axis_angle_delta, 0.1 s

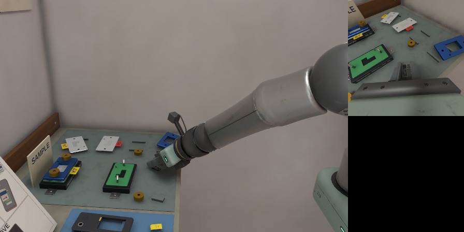R 595 -108 880, 65 -43 -63, -55 -83 0, 22. Base. Camera 523 627 1337, 2 -92 -38, -100 -4 4

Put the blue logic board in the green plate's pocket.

position: 1.0 0.8 1.7; rotation: -0.13 0.05 0.99 1.6; gripper: 1.6
